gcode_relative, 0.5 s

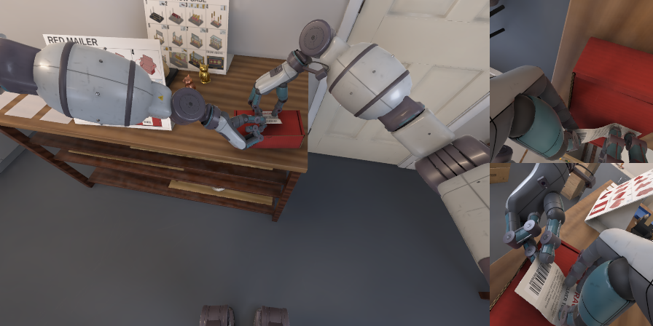R 737 -62 873, -4 0 -100, -2 100 0, 30, tips 21 33 153, 30 83 155, 6 83 154. L 662 -40 889, 57 -81 -12, 56 28 78, 0, tips 21 -48 153, 25 -65 154, 9 -55 85. Base. Camera 215 2 1346, 54 2 -84, 3 -100 0

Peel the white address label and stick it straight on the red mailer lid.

T1 G91 G1 X-0.2 Y0.0 Z-3.9 A0.0 B0.0 C0.0 S30.2
T2 G91 G1 X0.0 Y0.0 Z0.0 A0.0 B0.0 C0.0 S0.2
